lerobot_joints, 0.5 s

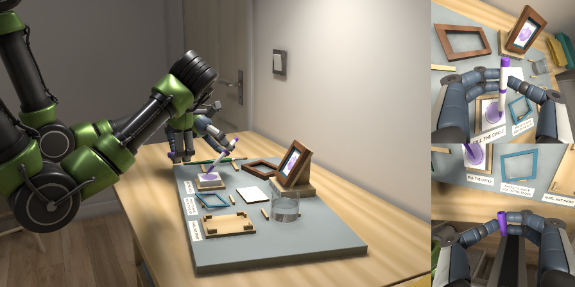R joints -26 17 108 53 -103 126, 453 85 992, -7 20 -98, 22 -95 -21, 7, tips 0 -13 129, 12 11 130, -12 12 130. L joints 20 5 99 81 -86 64, 612 200 957, 67 -44 -59, -13 -86 49, 6, tips 0 12 128, 12 -11 129, -12 -10 130. Torso joints 639. Base. Camera 384 -812 1310, 17 94 -30, 98 -18 -2
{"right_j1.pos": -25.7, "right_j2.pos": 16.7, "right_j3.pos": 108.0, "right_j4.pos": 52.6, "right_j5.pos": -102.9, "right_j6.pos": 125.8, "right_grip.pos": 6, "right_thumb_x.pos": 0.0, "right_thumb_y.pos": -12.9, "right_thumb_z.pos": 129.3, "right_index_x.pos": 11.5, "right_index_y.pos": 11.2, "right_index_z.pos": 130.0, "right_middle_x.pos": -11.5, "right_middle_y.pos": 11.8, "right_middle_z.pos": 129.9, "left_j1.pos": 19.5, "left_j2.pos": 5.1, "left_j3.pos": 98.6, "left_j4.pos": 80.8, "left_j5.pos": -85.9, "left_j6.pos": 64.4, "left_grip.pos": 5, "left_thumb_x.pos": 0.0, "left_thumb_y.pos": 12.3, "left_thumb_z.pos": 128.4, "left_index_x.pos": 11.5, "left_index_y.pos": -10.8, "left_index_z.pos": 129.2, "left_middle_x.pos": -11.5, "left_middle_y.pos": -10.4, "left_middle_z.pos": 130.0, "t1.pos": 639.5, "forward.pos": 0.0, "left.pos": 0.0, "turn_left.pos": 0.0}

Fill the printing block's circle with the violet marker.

{"right_j1.pos": -25.7, "right_j2.pos": 16.6, "right_j3.pos": 108.1, "right_j4.pos": 52.6, "right_j5.pos": -102.9, "right_j6.pos": 125.8, "right_grip.pos": 0, "right_thumb_x.pos": 0.0, "right_thumb_y.pos": -6.3, "right_thumb_z.pos": 125.8, "right_index_x.pos": 11.5, "right_index_y.pos": 5.9, "right_index_z.pos": 127.5, "right_middle_x.pos": -11.5, "right_middle_y.pos": 7.5, "right_middle_z.pos": 127.7, "left_j1.pos": 19.5, "left_j2.pos": 7.1, "left_j3.pos": 99.4, "left_j4.pos": 80.6, "left_j5.pos": -86.3, "left_j6.pos": 67.1, "left_grip.pos": 0, "left_thumb_x.pos": 0.0, "left_thumb_y.pos": 2.2, "left_thumb_z.pos": 123.4, "left_index_x.pos": 11.5, "left_index_y.pos": -0.2, "left_index_z.pos": 123.2, "left_middle_x.pos": -11.5, "left_middle_y.pos": -3.3, "left_middle_z.pos": 126.8, "t1.pos": 639.5, "forward.pos": 0.0, "left.pos": 0.0, "turn_left.pos": 0.0}
